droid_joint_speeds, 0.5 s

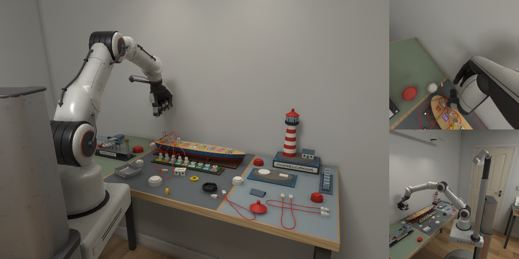R joints 5 41 67 -13 50 -18, 820 -52 178, -14 -3 -99, 99 -2 -14, 7, tips 24 47 154, 25 87 156, 9 62 105, -14 57 94, -31 55 84. Torso joints 554. Base. Camera -574 -410 534, 95 11 -29, 11 -99 -2

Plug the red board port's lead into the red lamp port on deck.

[0.09, 0.05, -0.04, 0.51, 0.26, -1.66, 0.95, 0.000, 0.000, 0.000, 0.000, 0.000, 0.000, 0.000, 0.000, 0.000, 0.000, 0.000, 0.000, 0.000, 0.000, 0.000, 0.000, 0.000, 0.000, 0.000]
